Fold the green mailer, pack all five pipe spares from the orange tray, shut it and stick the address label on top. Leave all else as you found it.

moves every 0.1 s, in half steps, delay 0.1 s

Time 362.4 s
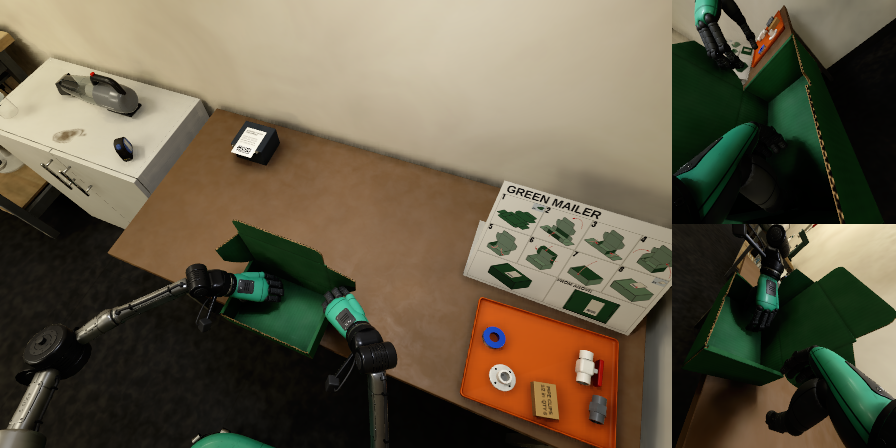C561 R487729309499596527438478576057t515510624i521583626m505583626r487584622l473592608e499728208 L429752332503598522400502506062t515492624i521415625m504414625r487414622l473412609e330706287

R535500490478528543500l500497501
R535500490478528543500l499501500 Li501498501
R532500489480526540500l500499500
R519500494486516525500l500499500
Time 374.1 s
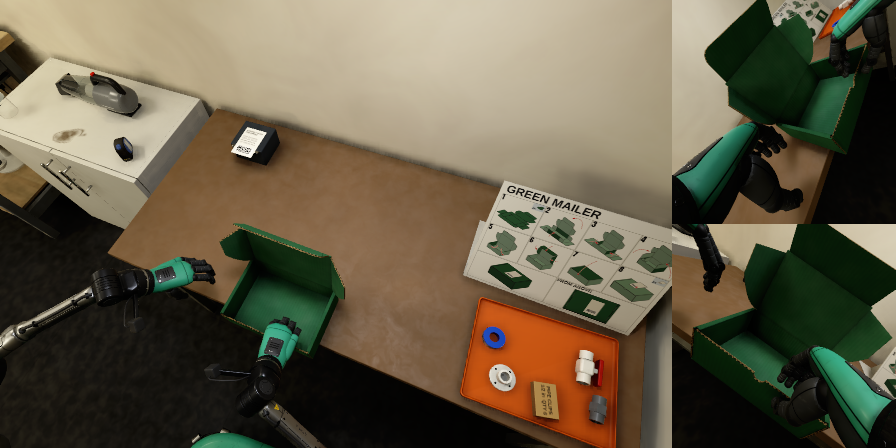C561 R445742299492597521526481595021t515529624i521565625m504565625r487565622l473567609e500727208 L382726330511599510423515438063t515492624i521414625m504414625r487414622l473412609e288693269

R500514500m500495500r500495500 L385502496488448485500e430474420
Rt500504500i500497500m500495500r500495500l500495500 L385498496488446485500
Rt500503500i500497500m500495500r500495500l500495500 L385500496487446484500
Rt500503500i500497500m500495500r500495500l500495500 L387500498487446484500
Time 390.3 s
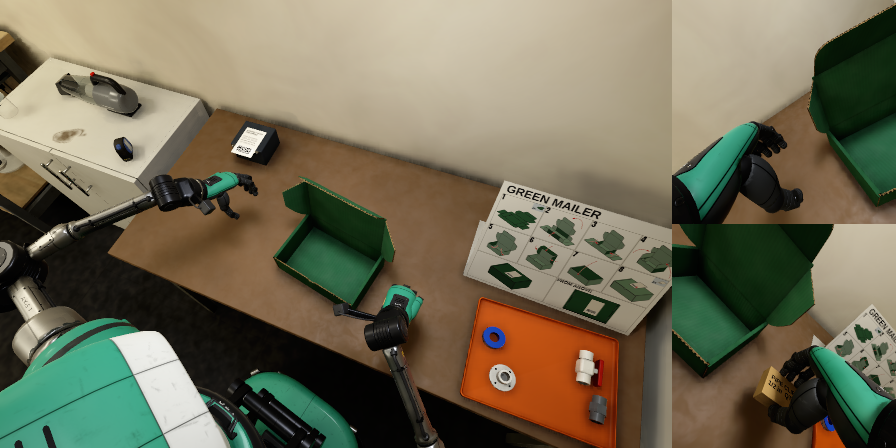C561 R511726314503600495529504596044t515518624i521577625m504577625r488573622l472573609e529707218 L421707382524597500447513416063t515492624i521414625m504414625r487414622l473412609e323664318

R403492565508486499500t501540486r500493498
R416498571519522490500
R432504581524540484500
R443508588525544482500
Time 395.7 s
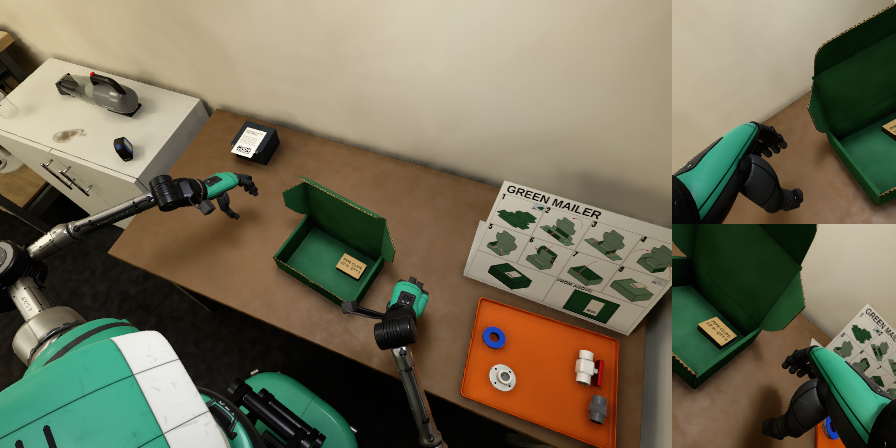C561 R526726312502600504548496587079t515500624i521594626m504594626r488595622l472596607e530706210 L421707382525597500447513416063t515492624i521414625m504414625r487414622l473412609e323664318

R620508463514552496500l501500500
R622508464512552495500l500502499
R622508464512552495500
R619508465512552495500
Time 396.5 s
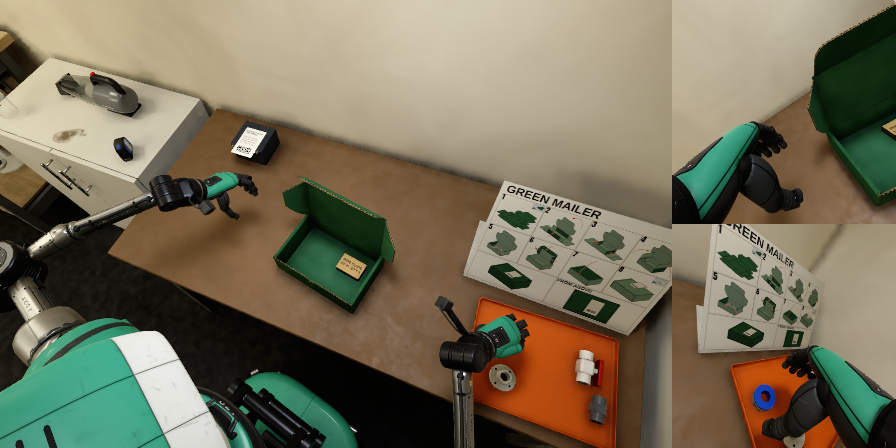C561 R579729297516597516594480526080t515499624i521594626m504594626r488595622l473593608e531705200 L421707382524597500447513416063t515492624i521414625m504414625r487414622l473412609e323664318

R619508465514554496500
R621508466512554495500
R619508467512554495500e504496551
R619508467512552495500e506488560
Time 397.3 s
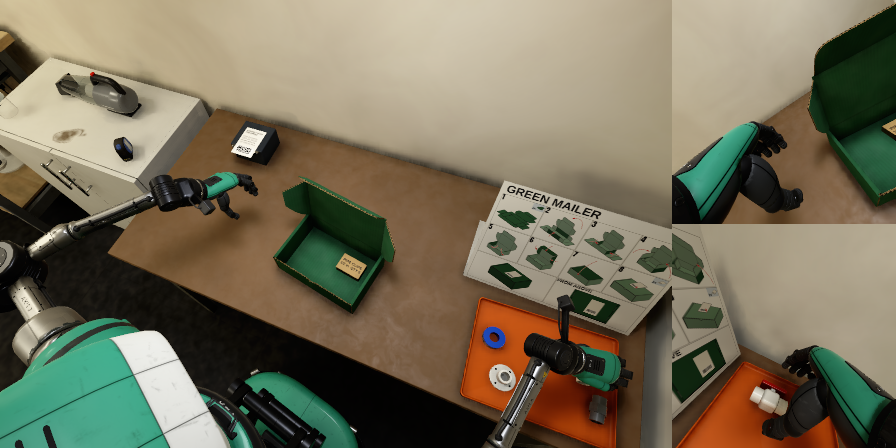C561 R631732282531594516590476463080t515499624i521594626m504594626r488595622l473593608e534699221 L421707382524597500447513416063t515492624i521414625m504414625r487414622l473412609e323664318

hold
R502498501
hold
R499506502t500503500i500498500m500498500r500498500l499497501
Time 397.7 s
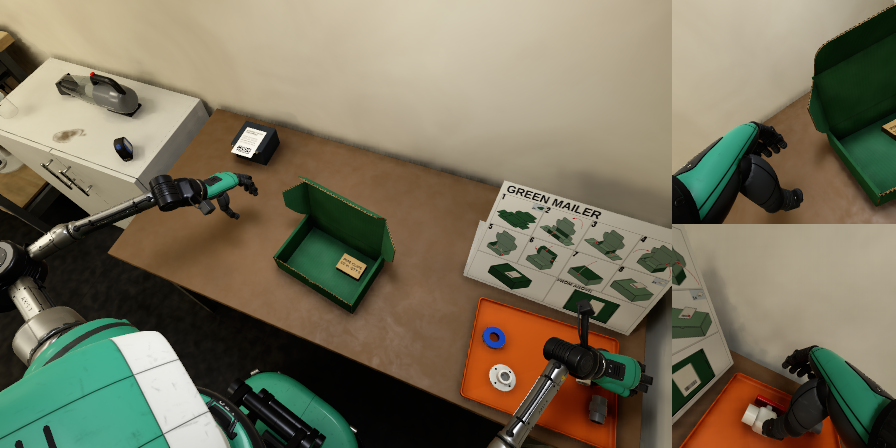C561 R634732281532593516589475463080t515499624i521594626m504594626r488595622l473593608e534698223 L421707382524597500447513416063t515492624i521414625m504414625r487414622l473412609e323664318

R502546504503500500500t500506500i500496500m500495500r500496500
R502584504i500496500r500496500
R500588503i500496500m500496500r500496500
R502568501t500507500
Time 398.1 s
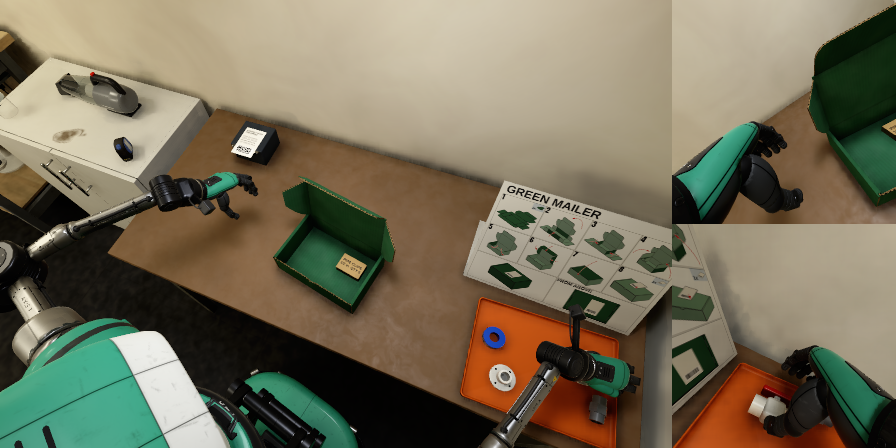C561 R634746282532593517590476462070t515505624i521590626m504589626r488591622l473587610e532700226 L421707382524597500447513416063t515492624i521414625m504414625r487414622l473412609e323664318

R500536500t500501500i500499500
Rt500499500
hold
Rt500503500i500498500m500497500r500498500l499501499
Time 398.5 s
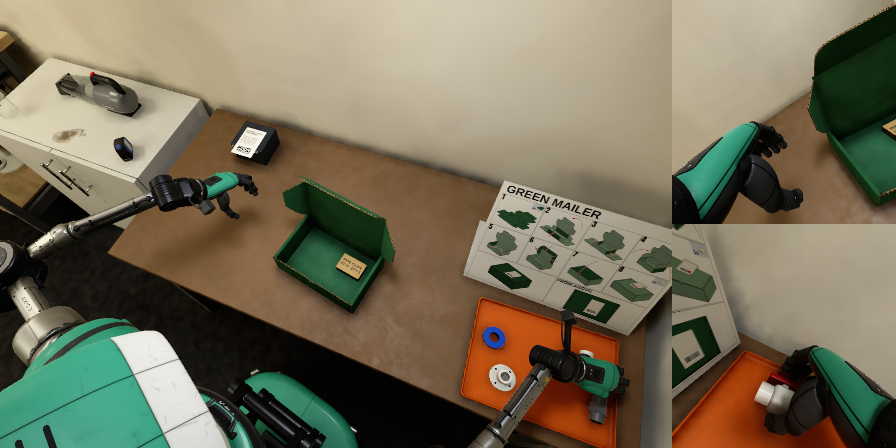C561 R634751282532593517589476462067t515506624i521589626m504589626r488589622l473587610e531701228 L421707382524597500447513416063t515492624i521414625m504414625r487414622l473412609e323664318

R500500500t500510500i500492500m500492500r500492500l499495499
Rt500512500i500489500m500488500r500488500l499492499
Rt500511500i500489500m500488500r500488500l500493499
Rt500499500i500496500m500498500r500492500
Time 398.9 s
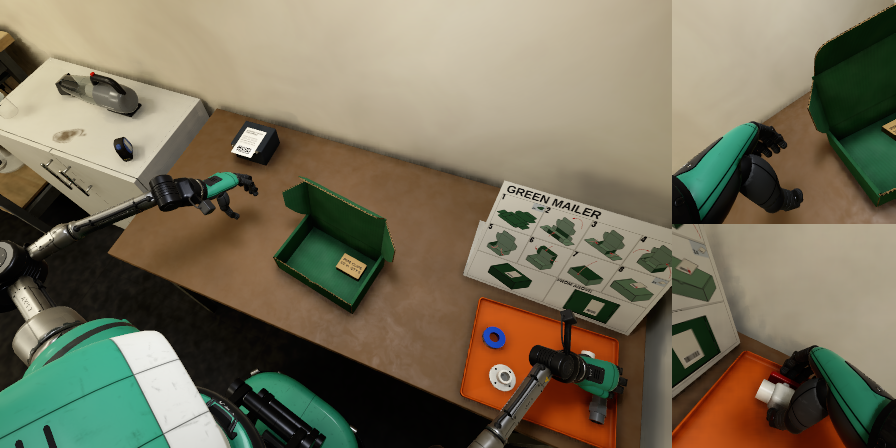C561 R634751282532593517589476462051t516513625i521579626m503579626r488578622l473579609e531701228 L421707382524597500447513416063t515492624i521414625m504414625r487414622l473412609e323664318

R500500500t500515498i500495499m501498499r500498500
Rt501532493i499488498m501495498r500497499
Rt503544486i499482496m501491497r500495499
Rt502540487i499480496m500489497r500494499
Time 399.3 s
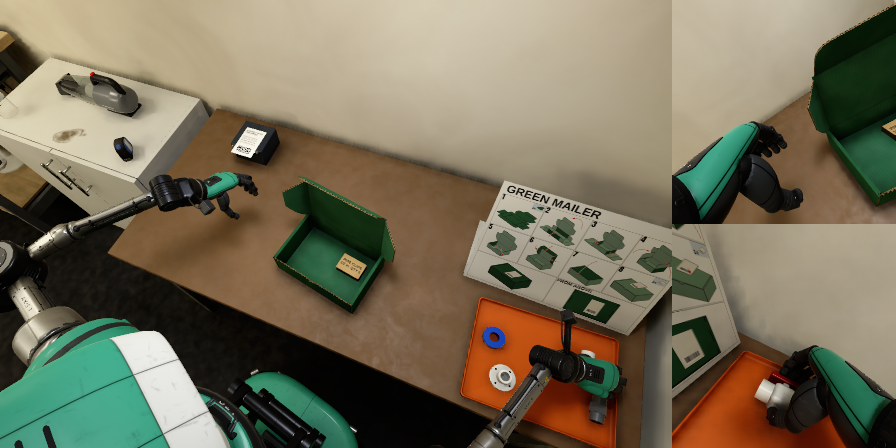C561 R634751282532593517589476462049t516516624i521580625m504580626r487579622l473578609e531700228 L421707382524597500447513416063t515492624i521414625m504414625r487414622l473412609e323664318

Rt502541486i500476495m500485496l500496500
hold
Rt500539487i500480496m501483496
hold
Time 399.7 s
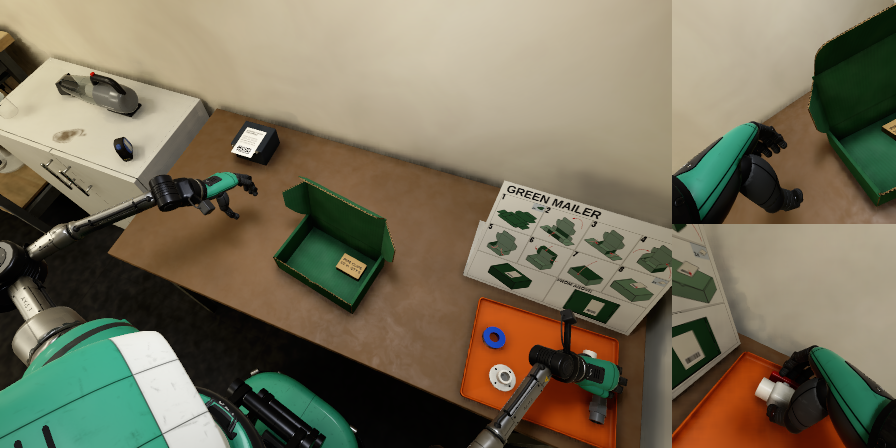C561 R634751282533593517589475462046t517518624i521577625m503581626r487579622l473575609e531701228 L421707382524597500447513416063t515492624i521414625m504414625r487414622l473412609e323664318

hold
hold
R497458500
R492416501
R474412506
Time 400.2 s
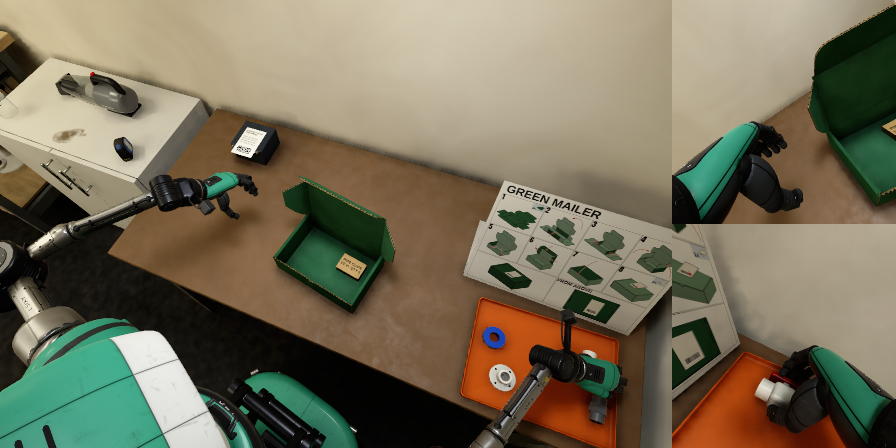C561 R634745282533593517589475462046t517518624i521577625m503580626r487579622l473575609e532700225 L422707382524597500447513416063t515492624i521414625m504414625r487414622l473412609e323664318

R449440514499498502500
R417464524496482502500t499540486i499481496r502493498e497520445
R392480532492464504500e495522425
R377486534488452505500e492516425
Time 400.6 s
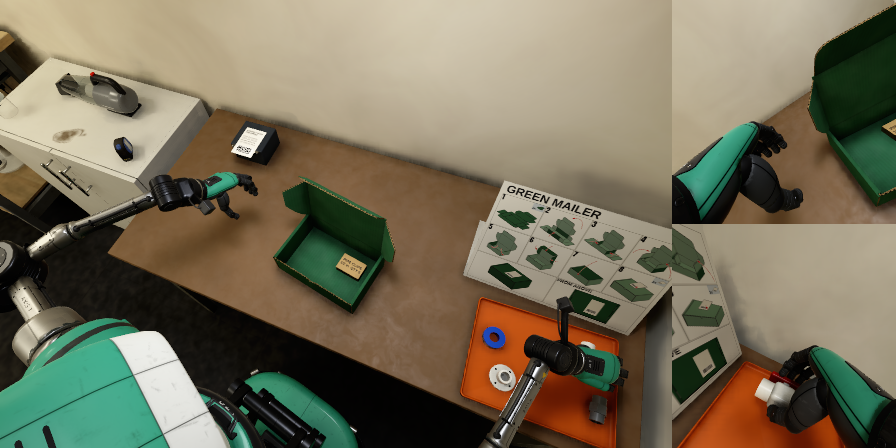C561 R620734286531594518592475471046t516518624i521577625m503580626r487579622l473575609e532704213 L421707382524597500447513416063t515492624i521414625m504414625r487414622l473412609e323664318

R370488536486448504500e495508435
R368486538486446504500
R370490539486444507500
R373486539486444507500
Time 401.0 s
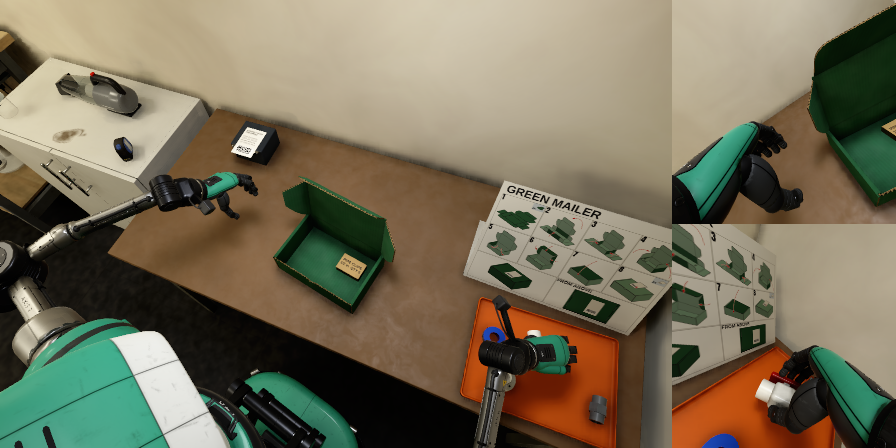C561 R589731295520596518596477514046t515518624i521576625m503581626r488580621l473575609e531705202 L421707382524597500447513416063t515492624i521414625m504414625r487414622l473412609e323664318

R371488538486444507500
R368488538488444505500e505490488
R368488538486446504500r501493499e506492500
R370486539486446504500
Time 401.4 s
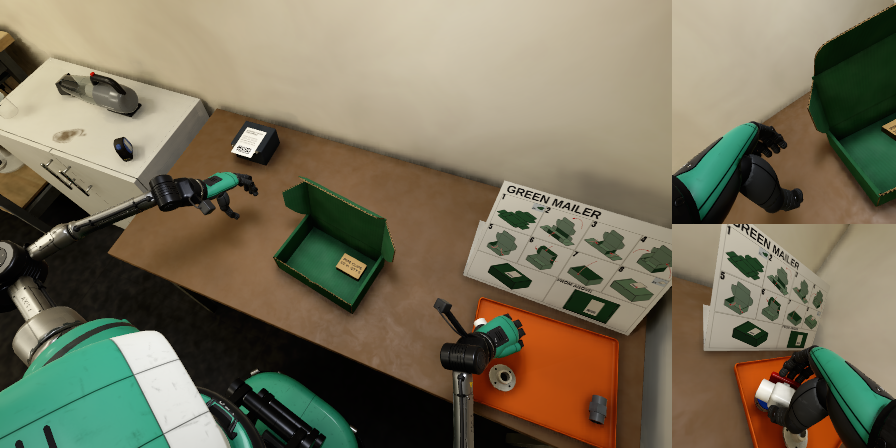C561 R561729302511598514583483553046t515518624i521576625m503581626r488580621l473575609e531704199 L421707381524597500447513416063t515492624i521414625m504414625r487414622l473412609e323664318

R370486539486444507500
R370486539486444507500
R370488539488444505500
R367488539488444505500
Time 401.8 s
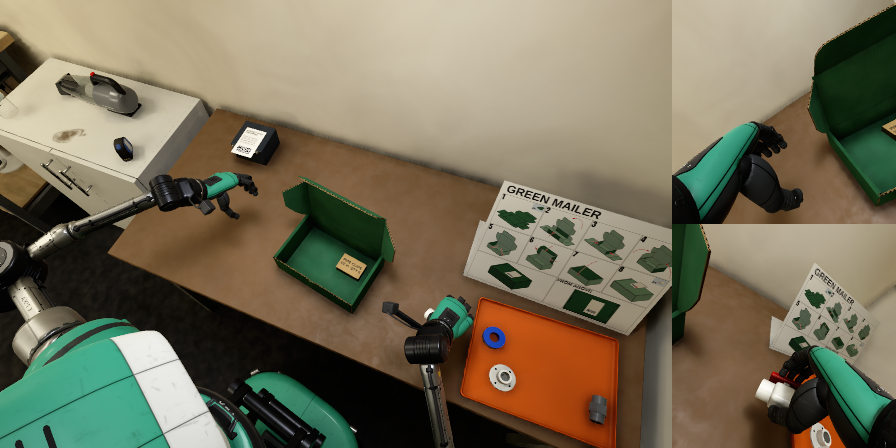C561 R537727309504600507560492579046t515518624i521576625m503581626r488580621l473575609e531706206 L421707382524597500447513416063t515492624i521414625m504414625r487414622l473412609e323664318

R368486538485444506500
R370486539486446504500
R373488542490452505500
R386492551502478507500
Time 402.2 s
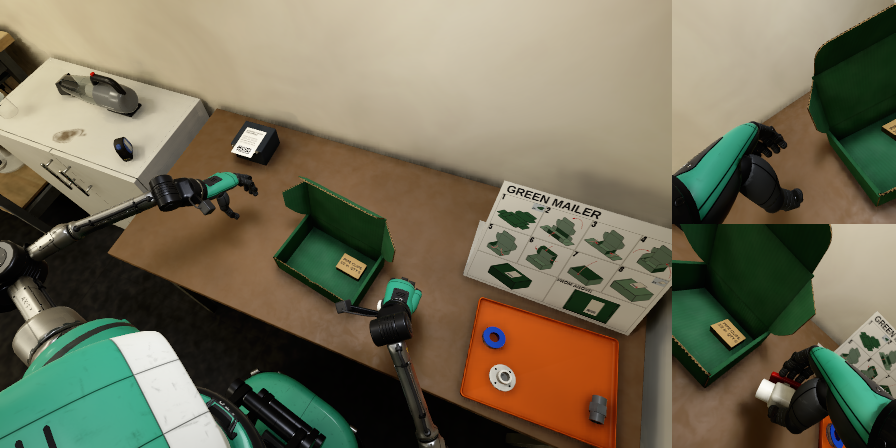C561 R506725318499600497521503598046t515518624i521576625m503581626r488580621l473575609e528708222 L421707382524597500447513416063t515492624i521414625m504414625r487414622l473412609e323664318

R401494561515508510500
R409498567522522511500
R411500568525524511500e448526555
R411498568525526511500e443522554
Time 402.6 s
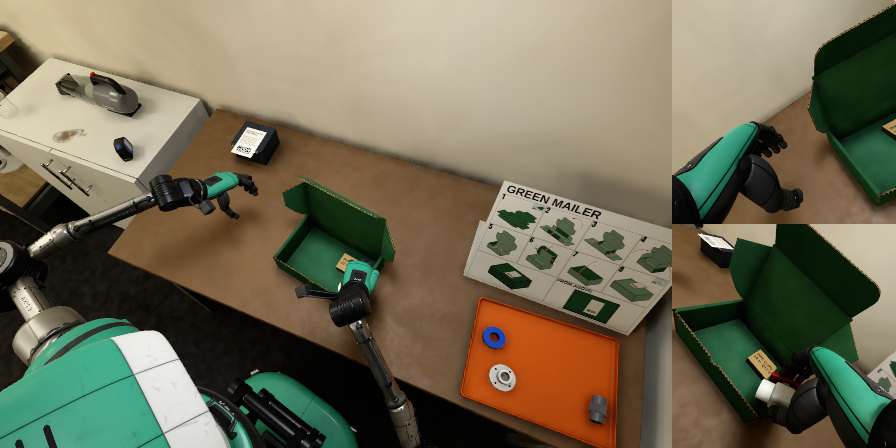C561 R488725331494599508529494596046t515518624i521576625m503581626r488580621l473575609e517714236 L421707382524597500447513416063t515492624i521414625m504414625r487414622l473412609e323664318

R413498568525526511500
R425504573523524509500
R443510580522522508500
R459516591518518507500
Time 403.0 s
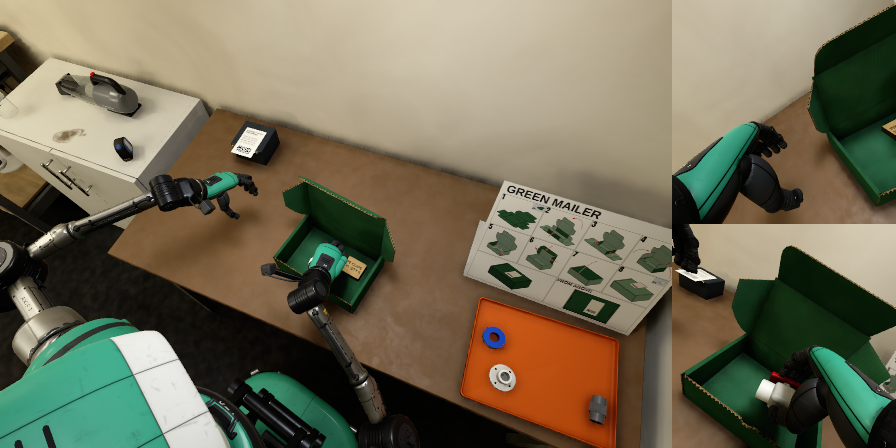C561 R470725347490596526546482587046t515518624i521576625m503581626r488580621l473575609e503717247 L421707382524597500447513416063t515492624i521414625m504414625r487414622l473412609e323664318

R474518593515514504500
R487512562509508502500
R498504521504504501500
hold
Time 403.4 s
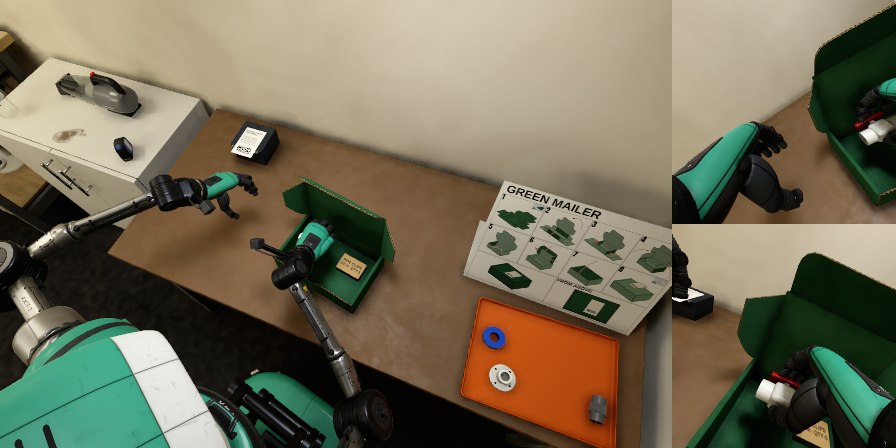C561 R465728363490593534553476581046t515518624i521576625m503581626r488580621l473575609e496716255 L421707382524597500447513416063t515492624i521414625m504414625r487414622l473412609e323664318

R504500498
hold
R503506503
R507538511e504502495
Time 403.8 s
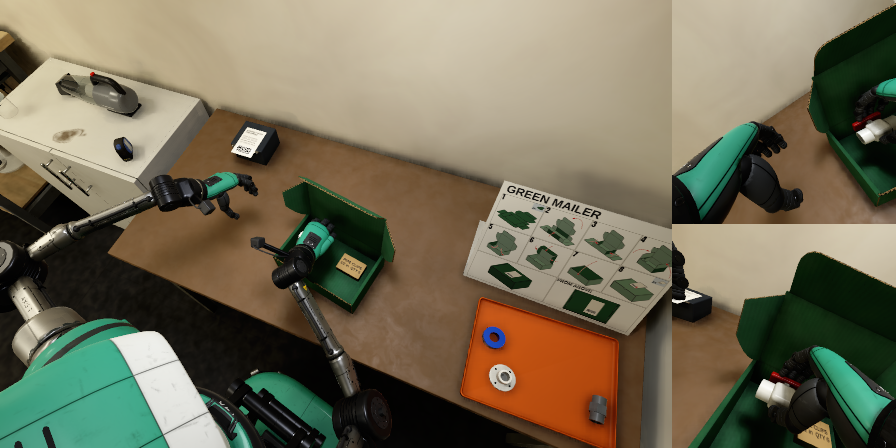C561 R465728363489593535554476581046t515518624i521576625m503581626r488580621l473575609e496716254 L421707382524597500447513416063t515492624i521414625m504414625r487414622l473412609e323664318

R514572517
R512582513
R505576507
R502560504
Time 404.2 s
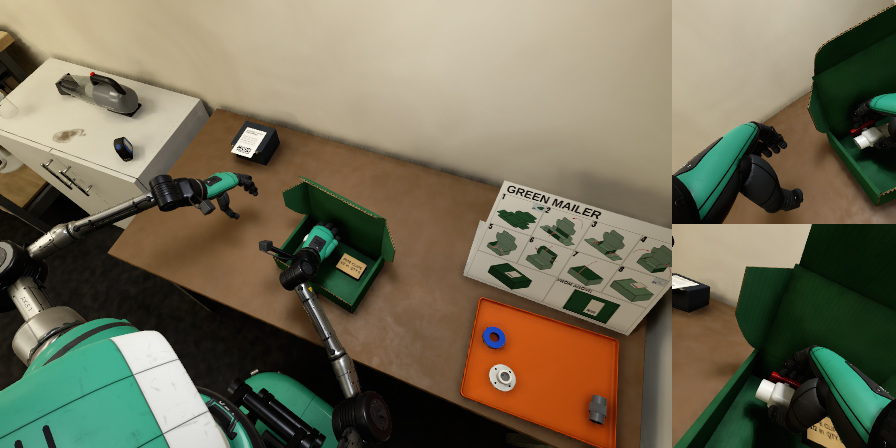C561 R467743366490593534554476581046t515518624i521576625m503581626r488580621l473575609e495718252 L421707382524597500447513416063t515492624i521414625m504414625r487414622l473412609e323664318

R500544500
R500524500
R500510500t500531492i500487498m501487497r500495500
R500500500t500511498i500495499m500495499r500498500
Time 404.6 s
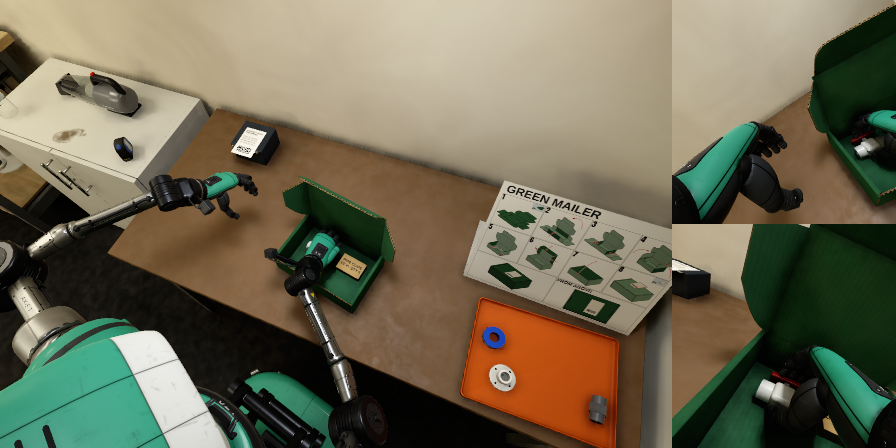C561 R467751366490593535554476581046t515517624i521576625m503581626r488580621l473575609e493720251 L421707382524597500447513416063t515492624i521414625m504414625r487414622l473412609e323664318

Rt500499500i500501500m500501500r500501500l500501500
Rt500499500i500502500m500501500l500502500
Rt500499500i500503500m500502500r500502500l500503500
Rt500499500i500503500m500502500r500502500l500503500
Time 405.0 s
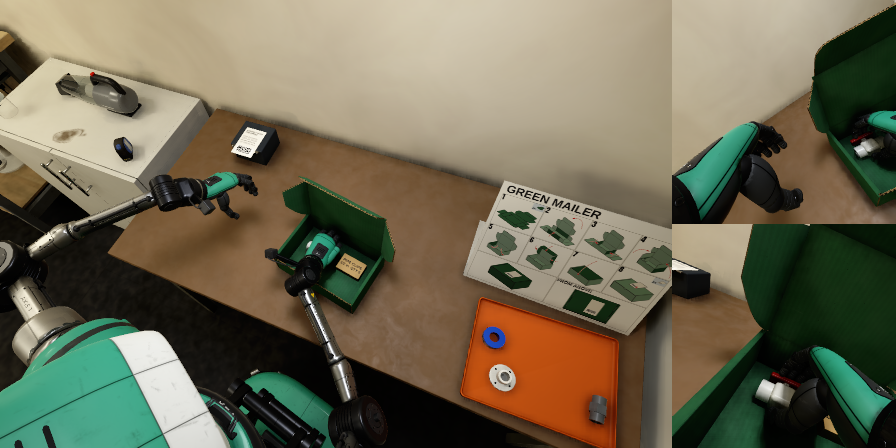C561 R467751366490593535554476581050t515515624i521577625m503582626r487581622l472576609e493720251 L421707382524597500447513416063t515492624i521414625m504414625r487414622l473412609e323664318

Rt500494499i500506500m500505499r500506500l500507500
Rt500489499i500511500m500509499r500511500l500512500
Rt500491500r500508500l501509500
Ri500504501m501503500r500503500
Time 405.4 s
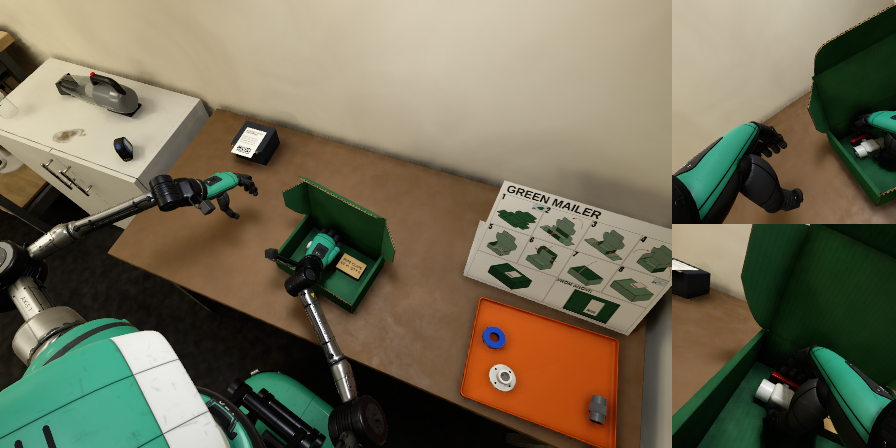C561 R467751366490593535554476581066t515507624i521587625m503590625r487590622l472587610e493720251 L421707382524597500447513416063t515492624i521414625m504414625r487414622l473412609e323664318

R498490499m501498500r500498500l500502499
R497448495t500501500i500499500e512490508
R495404490t500501500m500498500e518482513
R488394474l500500501e515484510
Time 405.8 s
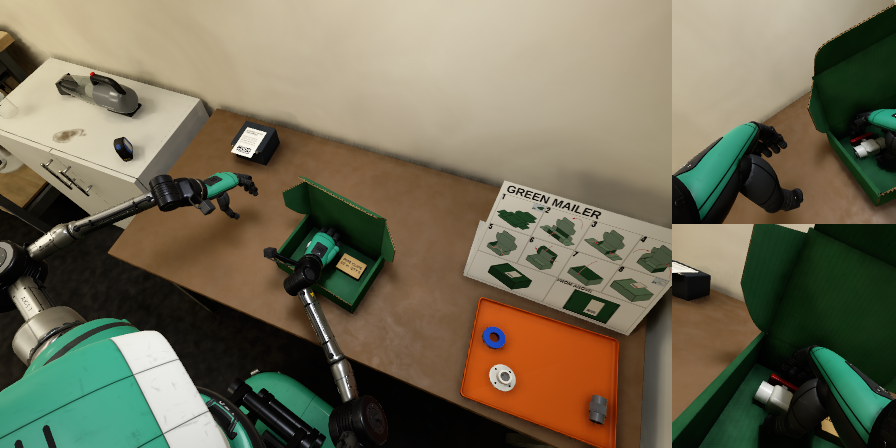C561 R467744365490593535554476581069t515505624i521588625m504589625r487590622l472590609e495718252 L421707382524597500447513416063t515492624i521414625m504414625r487414622l473412609e323664318

R484408457498498499500e516492500
R493436444497488497500l501500500
R510460435492476494500l500501500
R530478428488464490500
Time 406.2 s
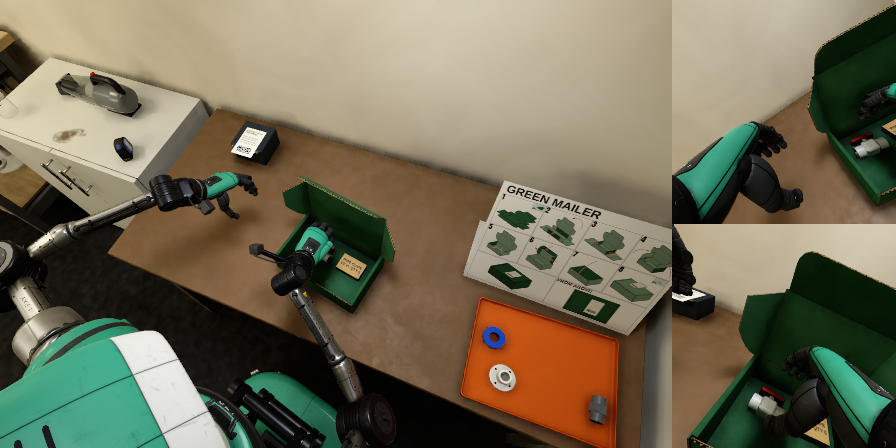C561 R465727356489594533549476584068t515505624i521588625m504589625r487589622l473589609e502717249 L421707382525597500447513416063t515492624i521414625m504414625r487414622l473412609e323664318

R546490424485452487500
R558496428483446486500
R567498436483446486500e583462442
R573498441485446487500
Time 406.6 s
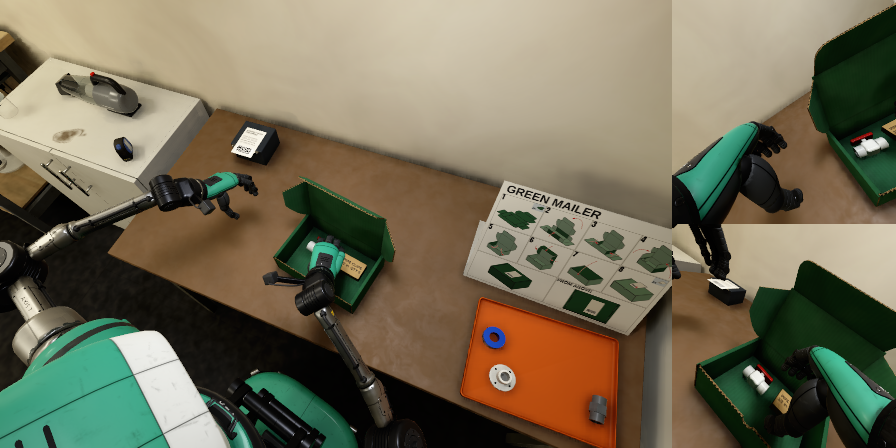C561 R475725340489598519515482597068t515505624i521588625m504589625r487589622l472591609e518712237 L421707382525597500447513416063t515492624i521414625m504414625r487414622l473412609e323664318

R575498443485446487500
R575498443483446486500
R575498443483446486500
R575498443483446486500
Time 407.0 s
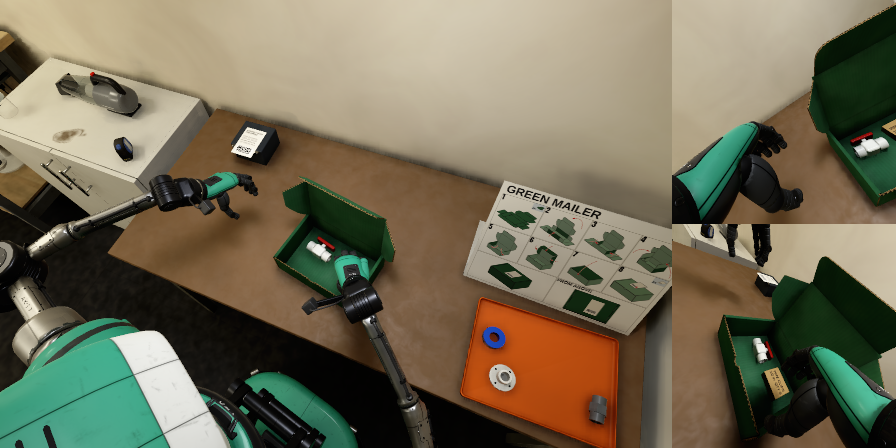C561 R491725327495600505475494597068t515505624i521588625m504589625r487589622l472591609e530703227 L421707382525597500447513416063t515492624i521414625m504414625r487414622l473412609e323664318

R578500445485454487500t500498500i500502500m500502500r500502500l500502499
R596506455494482492500t500496500i500504500m500504500r500504500l500503499
R613512465501514496500r500503500l500503499
R622516467505530497500
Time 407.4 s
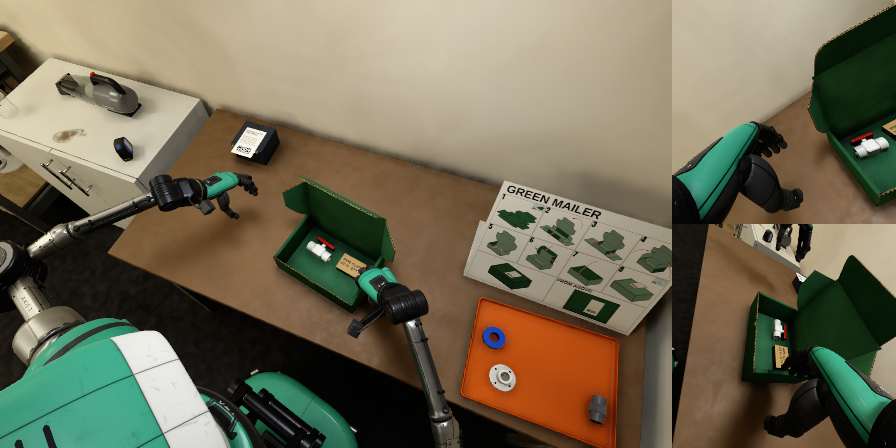C561 R510725317503600497455503589073t515503624i521591625m504591625r487592622l472593608e535698216 L421707382525597500447513416063t515492624i521414625m504414625r487414622l473412609e323664318

R622516470507534498500
R621516471507534498500
R620516473508534496500
R618514472508532496500
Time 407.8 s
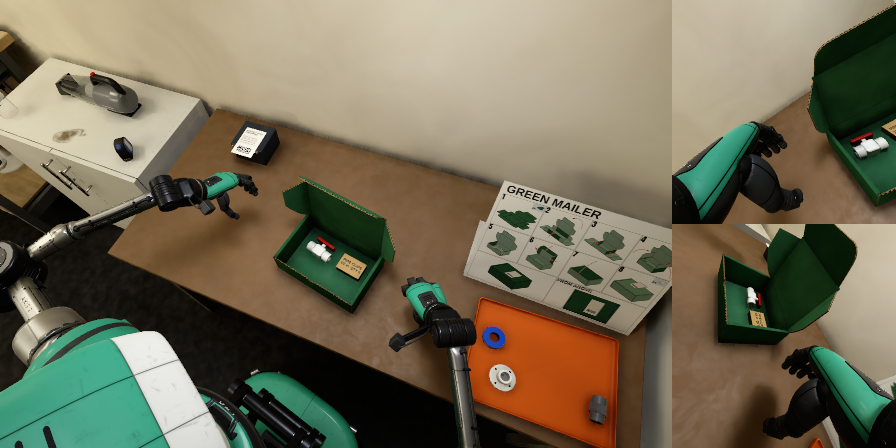C561 R536729311504600502478499598076t515501624i521592625m504592625r487593622l472594607e537695203 L421707382525597500447513416063t515492624i521414625m504414625r487414622l473412609e323664318

R620514470508532496500
R621514472508534496500
R621516472507532495500
R620516473505524497500
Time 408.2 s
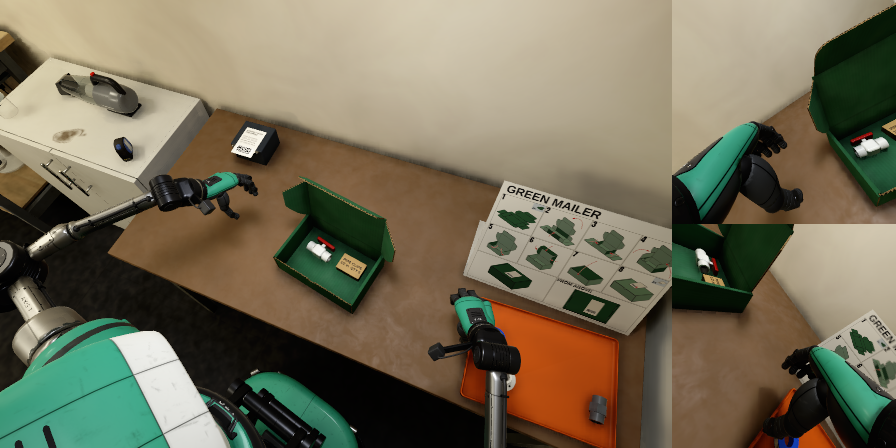C561 R562732305507600507502493600076t515501624i521592625m504592625r487593622l472594607e537693197 L421707382525597500447513416063t515492624i521414625m504414625r487414622l473412609e323664318

R611514474504516498500e505494507
R568508484501508498500
R524502494
R500498500
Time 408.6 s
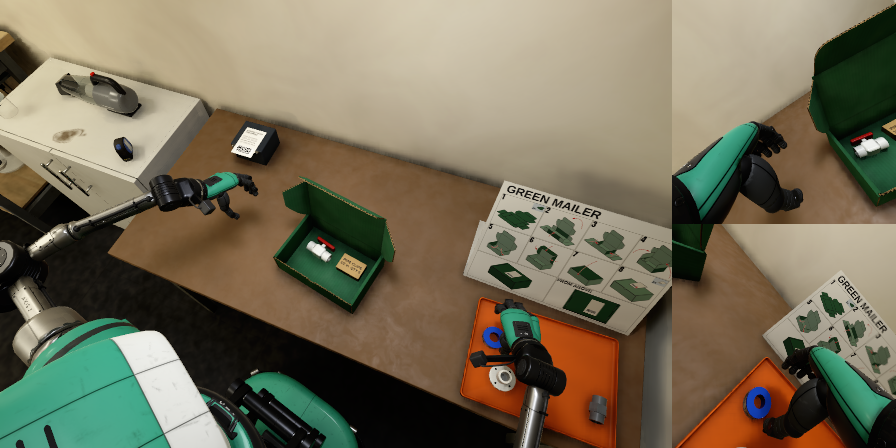C561 R581735300509599508512491599076t515501624i521592625m504592625r487593622l472594607e538692199 L422707382524597500447513416063t515492624i521414625m504414625r487414622l473412609e323664318

hold
hold
hold
R500548500t500506500i500494500m500495500r500496500l500496502
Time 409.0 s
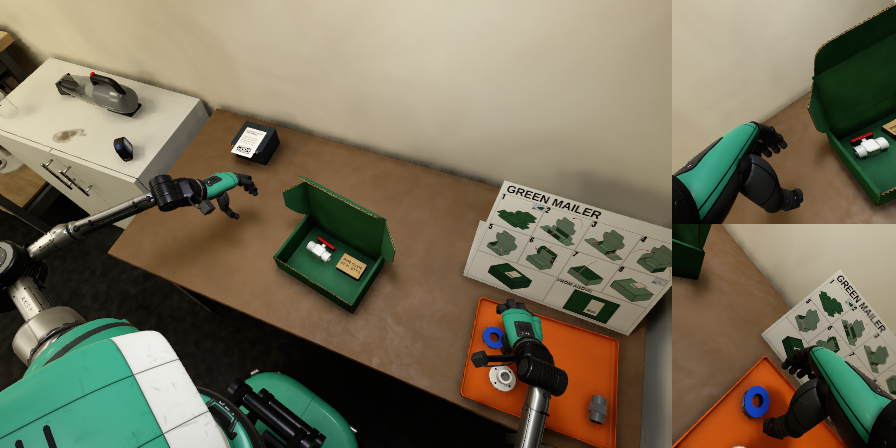C561 R581734300509599508512491599076t515501624i521592625m504592625r487593622l472594607e538692198 L421707382524597500447513416063t515492624i521414625m504414625r487414622l473412609e323664318

R502592501
R502596501500502500500m500495500r500495500l500496501
R500568500t500504500i500498500m500499500
R498536499t500501500m500499500
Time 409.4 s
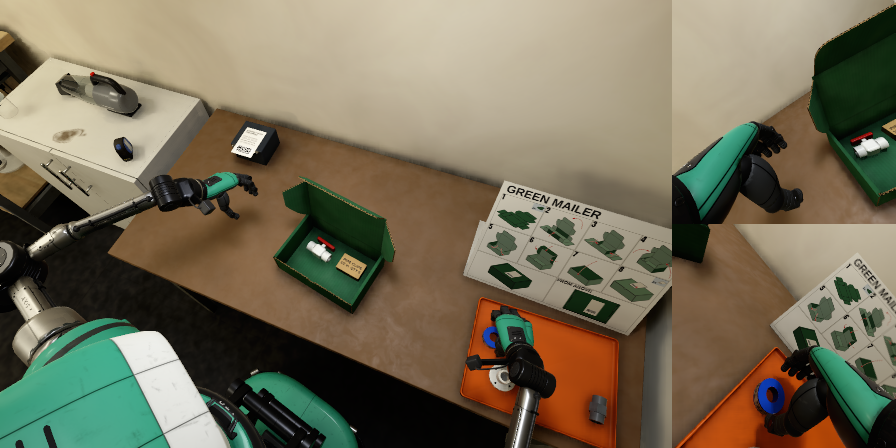C561 R581750301509599507513491599065t515507624i521586625m504587625r487588622l472589609e535698200 L421707382524597500447513416063t515492624i521414625m504414625r487414622l473412609e323664318

hold
hold
R500504500t500503500i500496500m500497500r500497500l500496500
Rt500509500i500491500m500492500r500492500l500490500
